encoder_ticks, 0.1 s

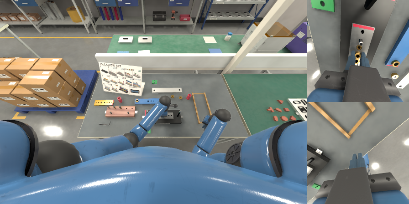R joints 35 -9 121 0 -111 0, 316 -382 98, 1 0 -100, -57 -82 -1, 5. L joints -40 16 84 0 -100 130, 429 -75 58, 0 0 -100, 100 0 0, 18. Torso joints 759. Base. Head 0 60. Camera 95 0 848, 50 0 -87, 0 -100 0
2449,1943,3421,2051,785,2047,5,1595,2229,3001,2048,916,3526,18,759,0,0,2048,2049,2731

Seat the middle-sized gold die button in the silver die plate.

2449,1944,3421,2051,783,2047,7,1596,2227,3001,2048,916,3525,0,759,0,0,2048,2049,2731
